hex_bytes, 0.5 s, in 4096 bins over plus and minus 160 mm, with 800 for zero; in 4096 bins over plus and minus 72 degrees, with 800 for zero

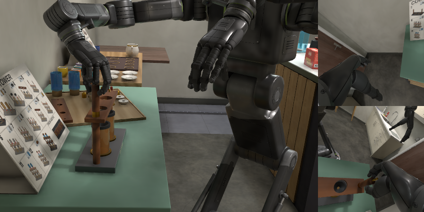R -167 273 952, 1 100 0, 88 0 -48, 27, tips 14 26 124, 24 67 125, 6 68 125, -10 40 66, -21 39 60. L 121 184 753, 0 100 0, 69 0 72, 96, tips 15 12 123, 21 -106 124, 4 -106 125, -13 -107 122, -28 -104 102. Base. Camera 528, 1 31 95, 100 -4 0

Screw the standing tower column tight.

7FB8028027FF80180ED228018228018007B48017FF7B68018008008008008008007FC7FB803800800800000800800800800800800800800800800800800800800800800800800
